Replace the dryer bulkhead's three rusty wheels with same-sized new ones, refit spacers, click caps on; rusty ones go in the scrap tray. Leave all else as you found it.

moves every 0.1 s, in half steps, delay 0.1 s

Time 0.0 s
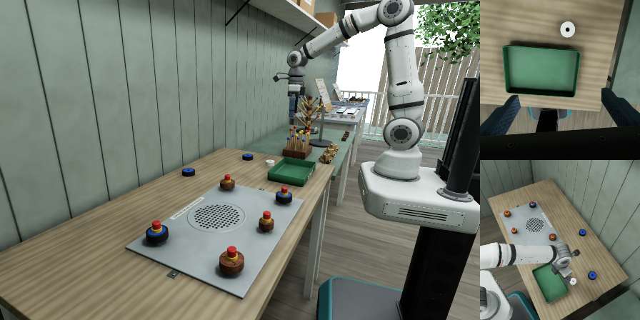C519 R561549550499600500530500595110e629453498

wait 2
R500502500e495490504
Re491480506
Re490474508
R500500500e490474508
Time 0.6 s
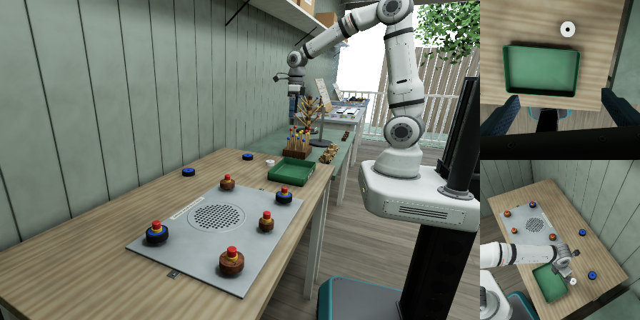C519 R561549550499600500530500595110e628451498

Re491478506
R500498500
R500498500
hold
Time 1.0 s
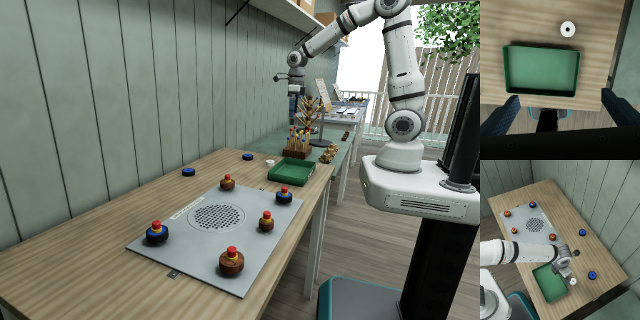C519 R561549550500600500530500595110e626446499

hold
hold
hold
B494500507
B482500522
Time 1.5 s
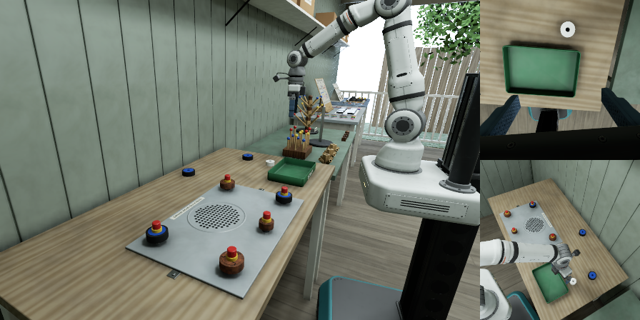C519 R561549550499600500530500595110e627446499

R504498498 B470499540
B463499553
B463500559
R497500498 B469500559
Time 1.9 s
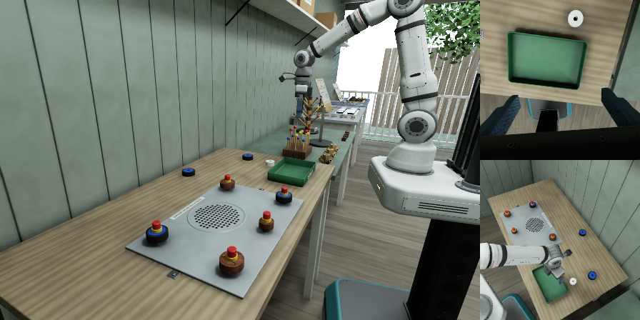C519 R568549542499600500524500597110e636446495

R498500499 B481500548
B496500533
R494504501 B509499520
R497502505 B519498516
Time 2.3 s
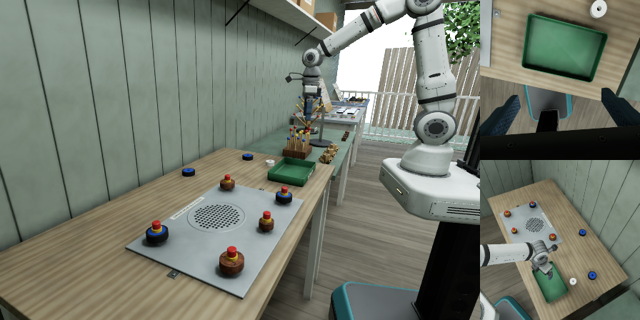C519 R571548528499600500514500599110e643446488

B527498518
B534498522
B540499527
B544499531
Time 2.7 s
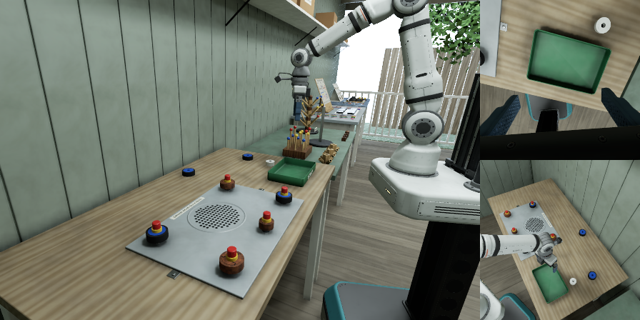C519 R558549527499600500512500599110e632446489

B545500533
B543500534
B539501532
B533502529
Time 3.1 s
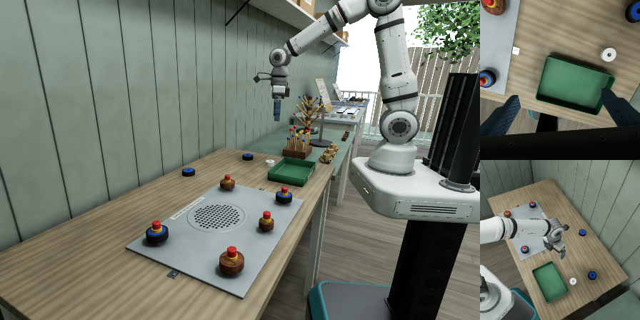C519 R537549525500600500508500600110e612446489

B524503524
B514503516
hold
hold
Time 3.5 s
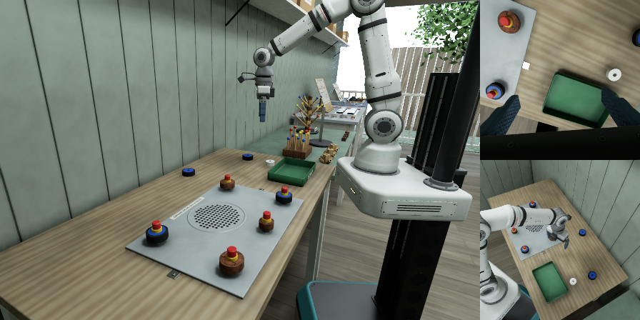C519 R523549520500600500503500600110e601446489

hold
hold
R488518490500500500460 B500500500
R477536476501500498460
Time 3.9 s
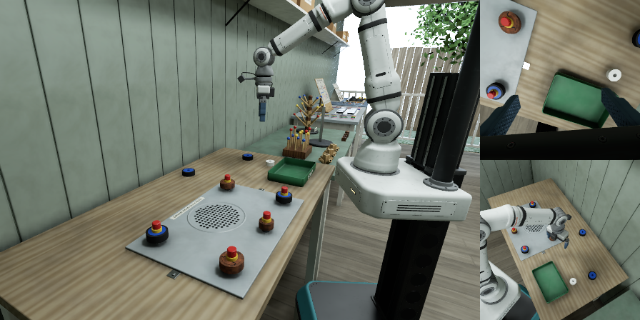C519 R523549520500600500503500600110e601446489

R461550464501500498460
R452558456500500500460
R450564452500500500460
R448568451500500500460
